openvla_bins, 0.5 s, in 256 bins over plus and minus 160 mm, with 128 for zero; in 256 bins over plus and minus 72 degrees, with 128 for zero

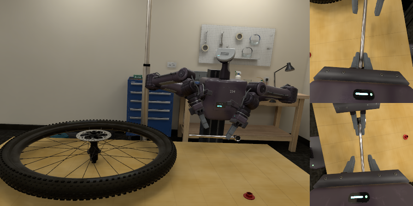R 258 115 1215, 40 91 -7, -9 -3 -100, 40. L 366 170 1202, -53 85 2, 9 4 100, 12. Camera 491, 5 -98 -20

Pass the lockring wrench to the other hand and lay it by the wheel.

133 139 127 128 128 128 92 128 128 128 128 128 128 0
